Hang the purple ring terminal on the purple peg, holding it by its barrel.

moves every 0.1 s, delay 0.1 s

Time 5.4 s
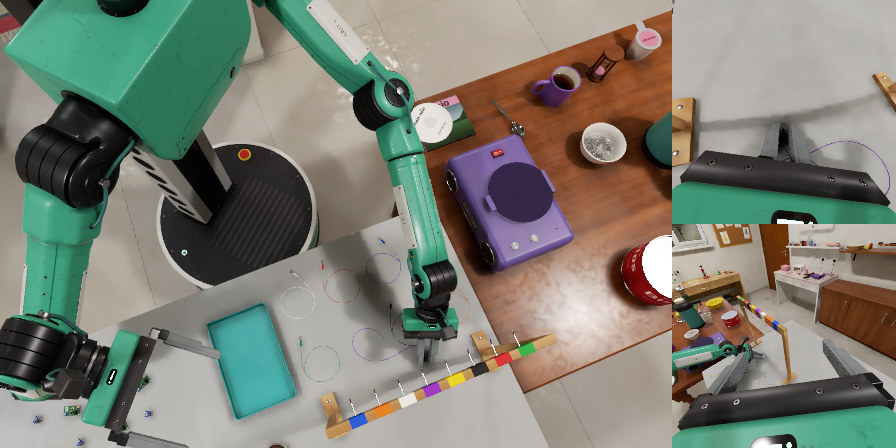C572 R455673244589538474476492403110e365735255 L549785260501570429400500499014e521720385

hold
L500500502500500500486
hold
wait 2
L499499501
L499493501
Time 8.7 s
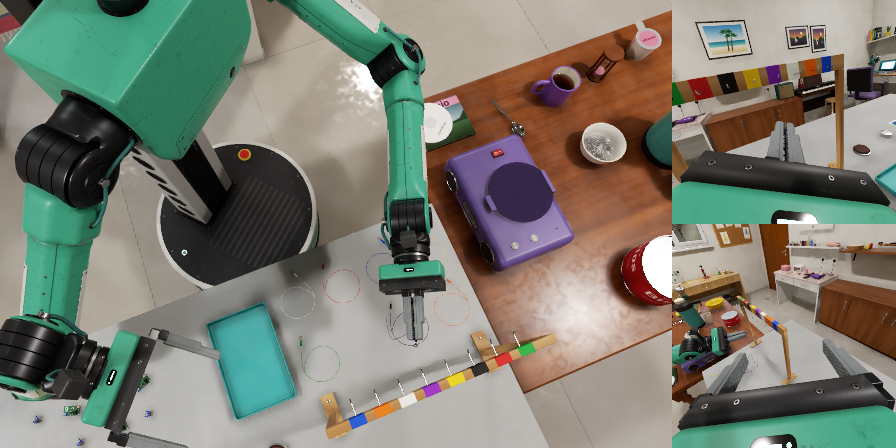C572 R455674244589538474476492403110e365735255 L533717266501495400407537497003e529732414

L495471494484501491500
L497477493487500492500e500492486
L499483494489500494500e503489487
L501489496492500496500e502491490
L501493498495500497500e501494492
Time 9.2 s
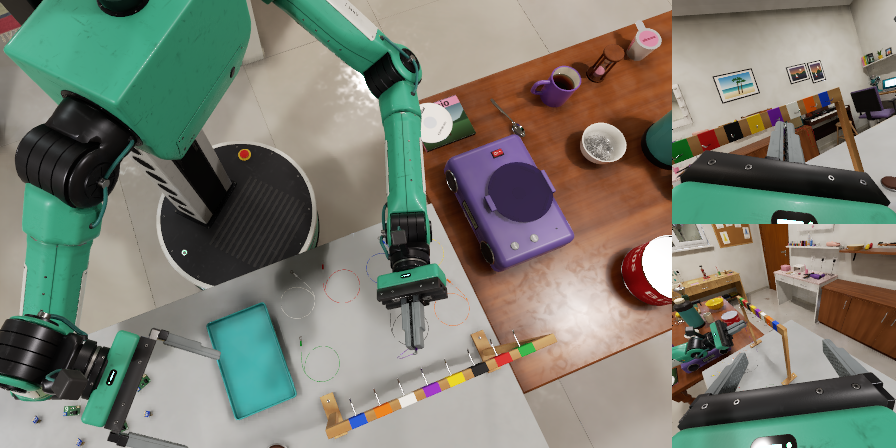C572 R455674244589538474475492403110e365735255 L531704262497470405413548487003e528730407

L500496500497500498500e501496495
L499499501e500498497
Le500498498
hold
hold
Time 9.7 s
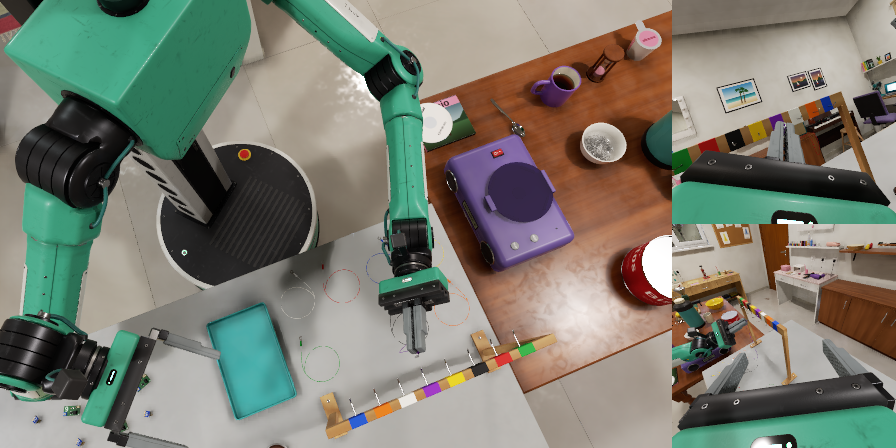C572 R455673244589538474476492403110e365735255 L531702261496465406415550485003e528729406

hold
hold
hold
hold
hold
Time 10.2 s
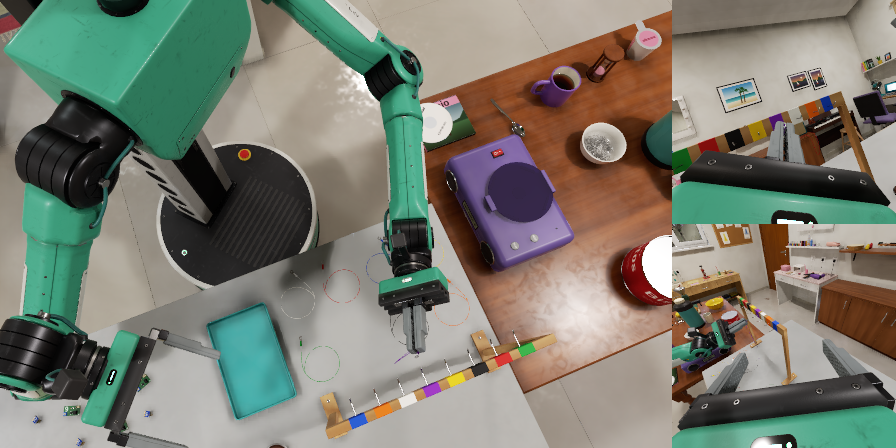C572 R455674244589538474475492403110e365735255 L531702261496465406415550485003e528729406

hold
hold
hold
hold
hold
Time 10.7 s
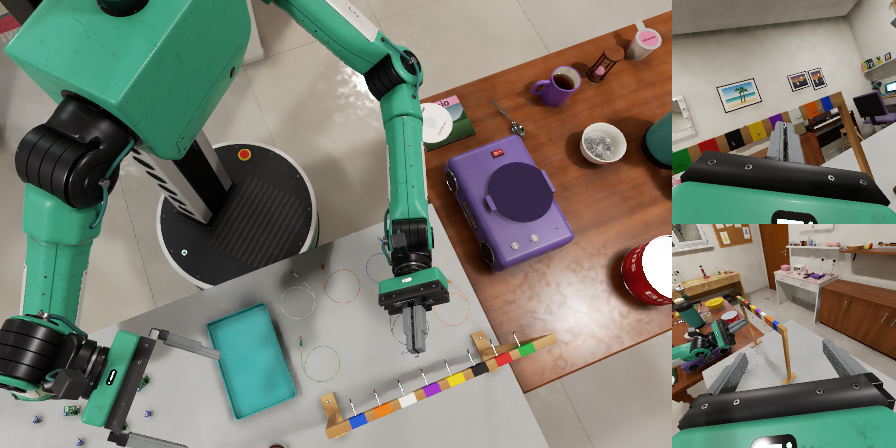C572 R455674244589538474475492403110e365735255 L531702261496465406415550485003e528729406

hold
hold
hold
hold
hold
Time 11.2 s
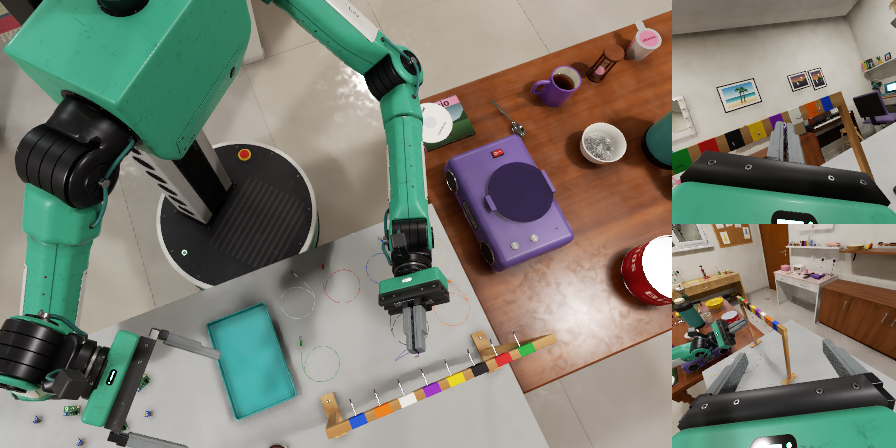C572 R455674244589538474475492403110e365735255 L531702261496465406415550485003e528729406

hold
hold
hold
hold
hold
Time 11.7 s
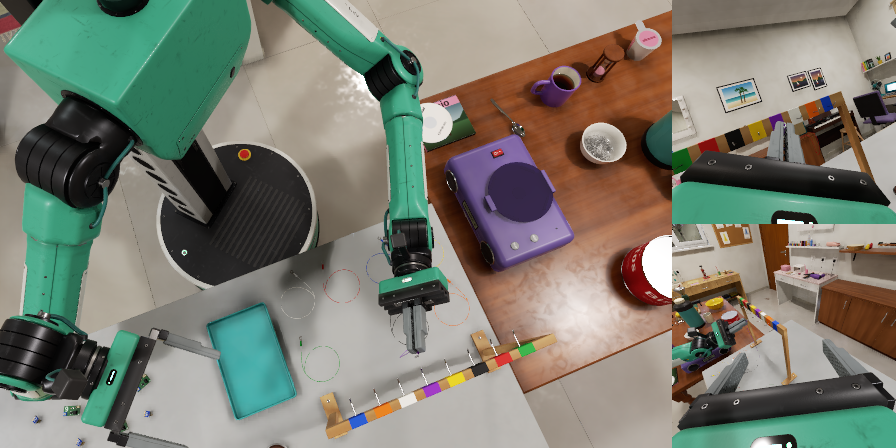C572 R455674244589538474476492403110e365735255 L531702261496465406415550485003e528729406

hold
hold
hold
hold
hold
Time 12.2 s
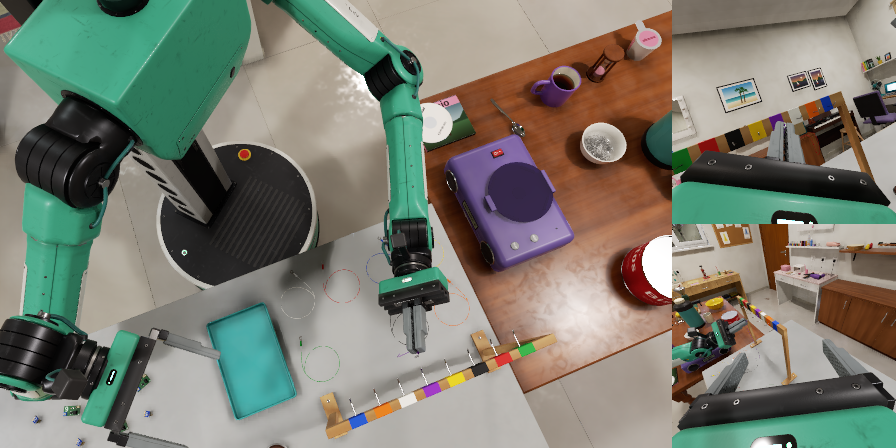C572 R455674244589538474475492403110e365735255 L531702261496465406415550485003e528729406

hold
hold
hold
hold
hold
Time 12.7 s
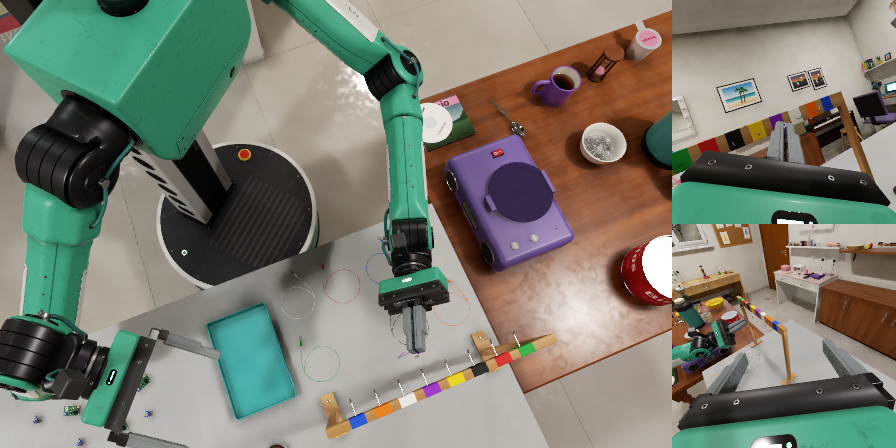C572 R455674244589538474475492403110e365735255 L531702261496465406415550485003e528729406

L500497499
L501495496
L502495494
L502496494
L501498496
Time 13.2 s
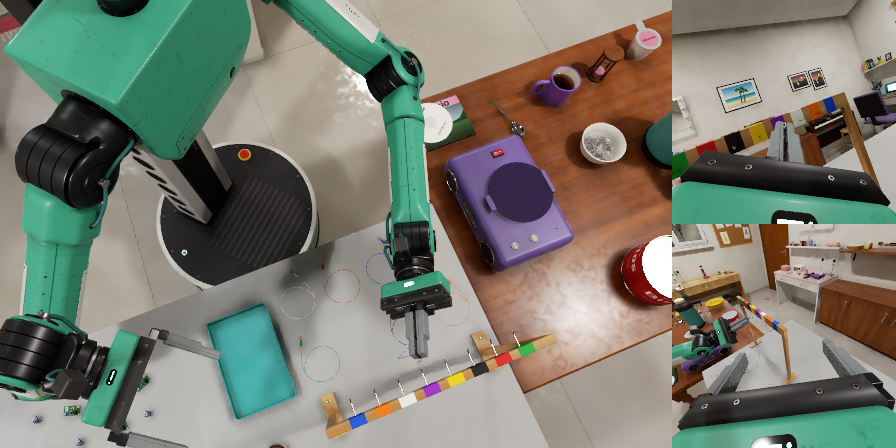C572 R455674244589538474475492403110e365735255 L532701259496465406415550485003e528727404

L500500499
L500500501
hold
hold
hold
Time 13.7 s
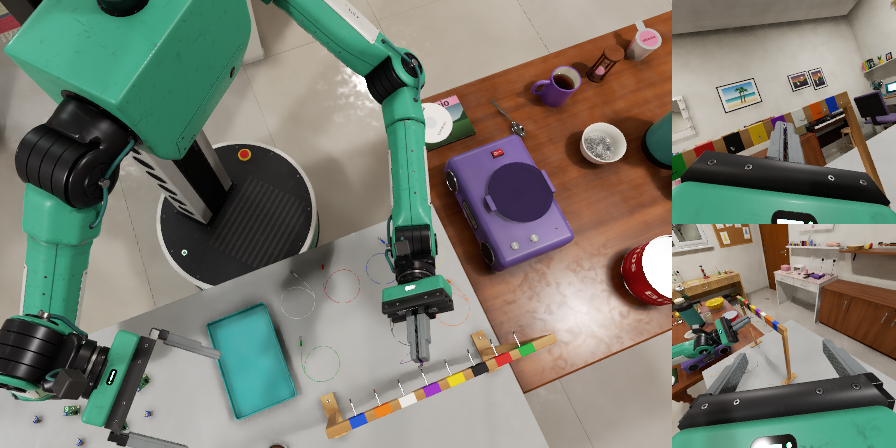C572 R455674244589538474476492403110e365735255 L532701258496465406415550485003e528726402

hold
L500498502
hold
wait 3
L499500501
L499500500
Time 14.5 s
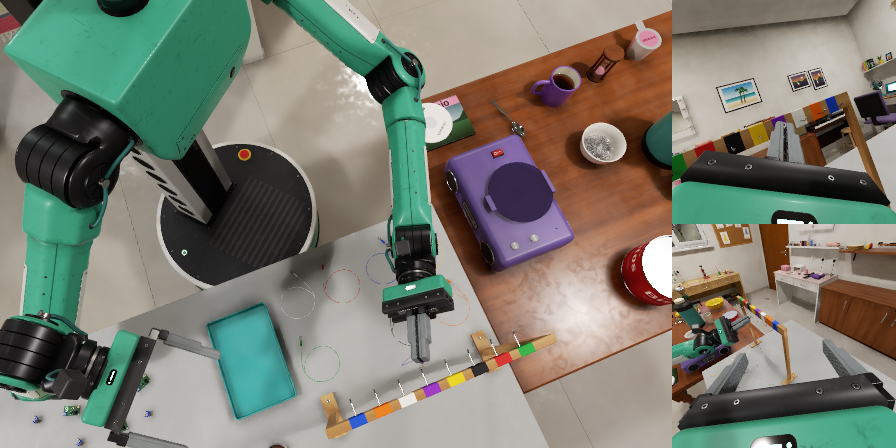C572 R455674244589538474476492403110e365735255 L532701258496465406415550485003e528726402

L500500499
L500500499
L500501499
L501501499498500499500
L501501498496500499500
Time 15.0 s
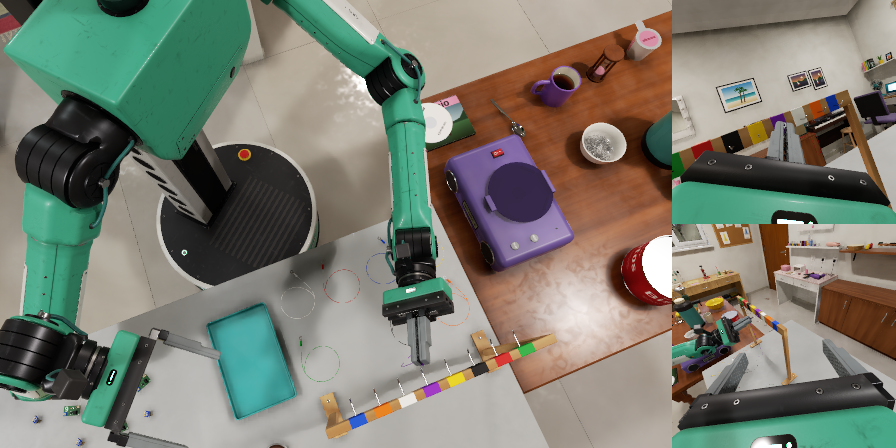C572 R455674244589538474476492403110e365735255 L533702257496465406415550485003e528726401

L500501498496500498500
L500501498496500498500
L501499498495500498500
L501499498496500498500e495500490
L501499499497500499500
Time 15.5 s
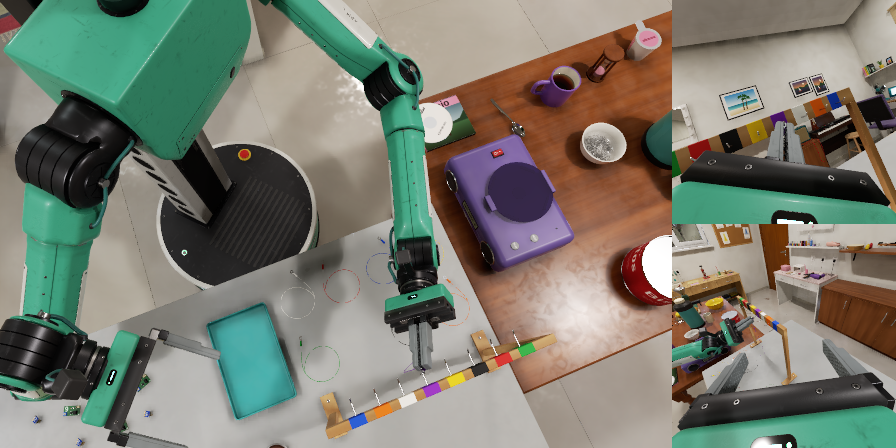C572 R455674244589538474475492403110e365735255 L533703255495458409416551481003e527725397

hold
hold
hold
hold
hold
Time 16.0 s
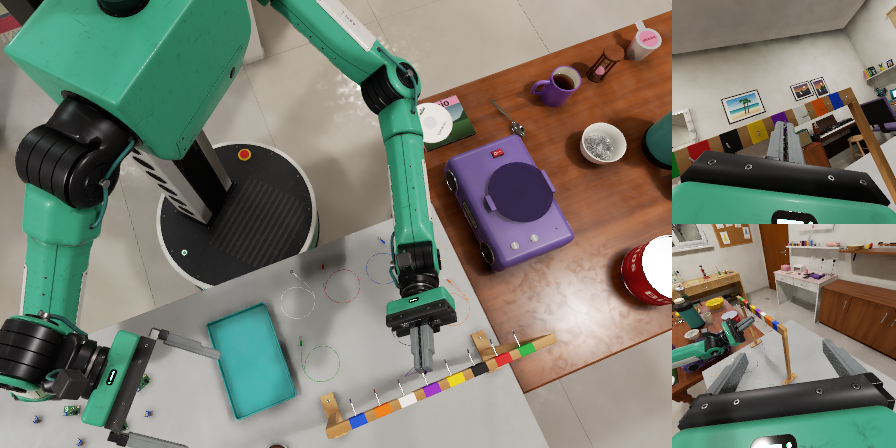C572 R455674244589538474476492403110e365735255 L534703254494456410417552480003e526725396

L499499501
hold
hold
hold
hold
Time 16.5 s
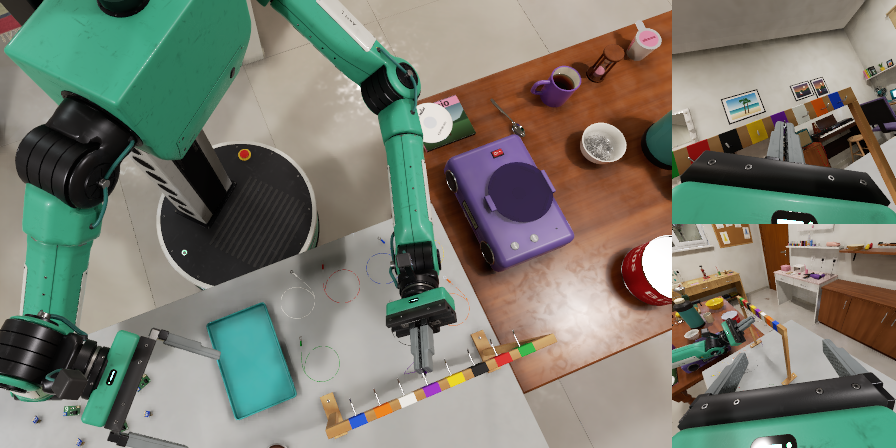C572 R455674244589538474476492403110e365735255 L534703254494456410417552480003e526725396

hold
hold
L499498502500500500523
hold
L500499502
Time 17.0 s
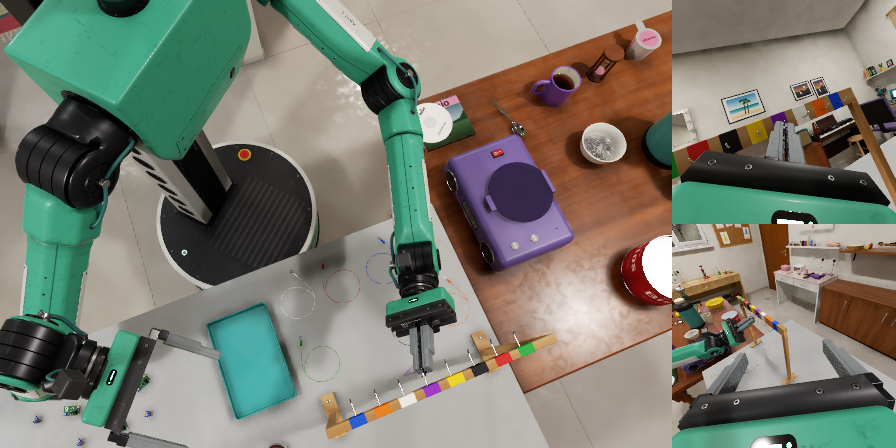C572 R455674244589538474476492403110e365735255 L534703254494456410417552480016e526725396

hold
hold
L499500505
L499502511500500500510
L500506519
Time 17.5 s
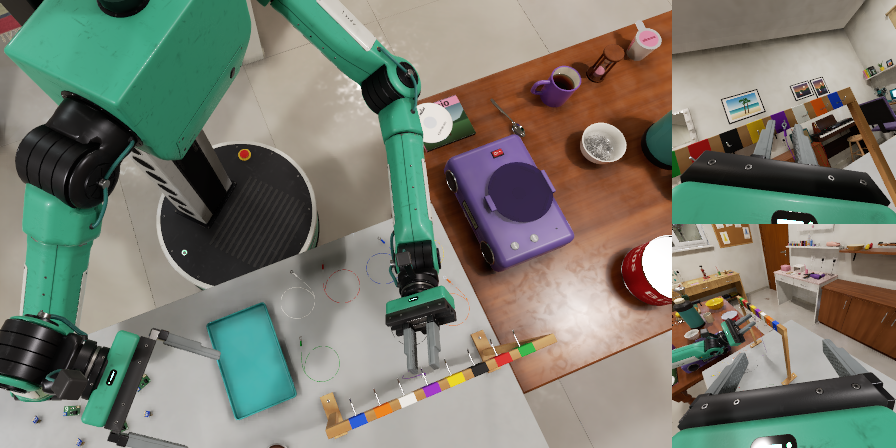C572 R455674244589538474476492403110e365735255 L534704255494456410417552480026e526726397

L501510528499500500524
L501512534
L500512536500500500510
L499511530
L500508522
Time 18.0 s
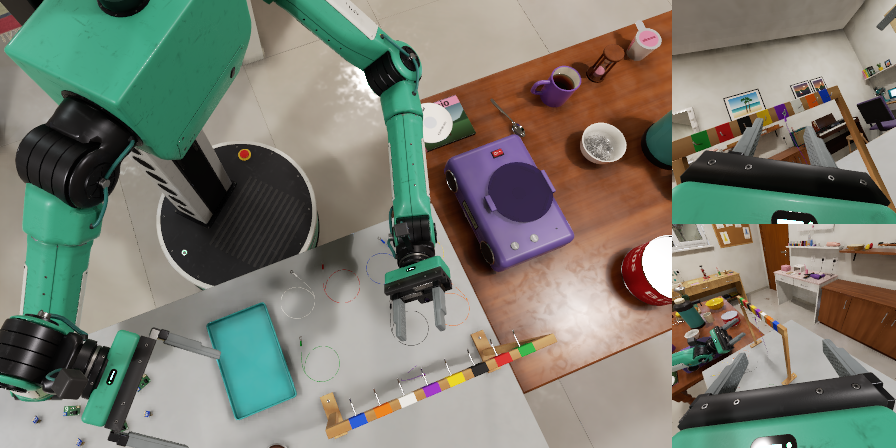C572 R455673244589538474476492403110e365735255 L534710270495456410417551480060e528732411

L500504513
L499501506
hold
hold
hold
hold
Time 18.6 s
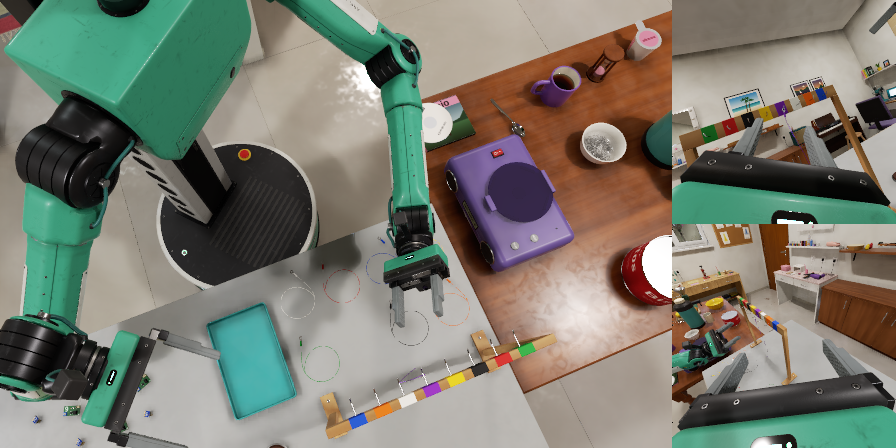C572 R455674244589538474476492403110e365735255 L534712275495456410417552480060e529734417

hold
hold
hold
hold
hold
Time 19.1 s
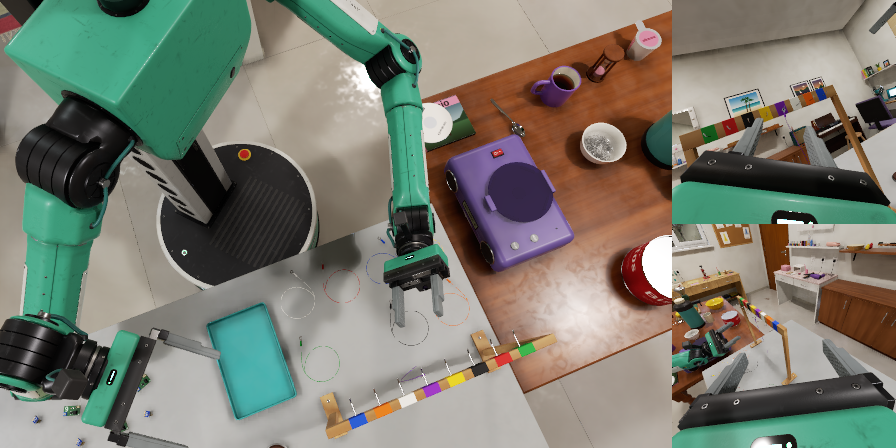C572 R455674244589538474476492403110e365735255 L534712275495456410417552480060e529734417

hold
hold
hold
hold
hold
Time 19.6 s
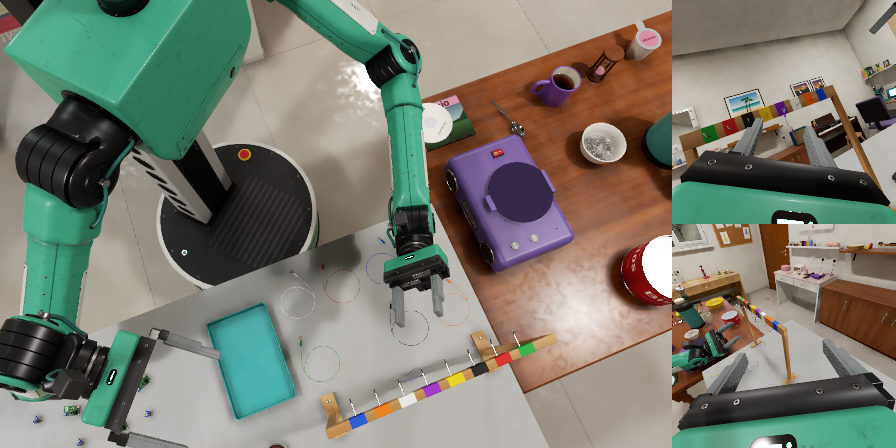C572 R455674244589538474476492403110e365735255 L534712275495456410417552480060e529734417

done
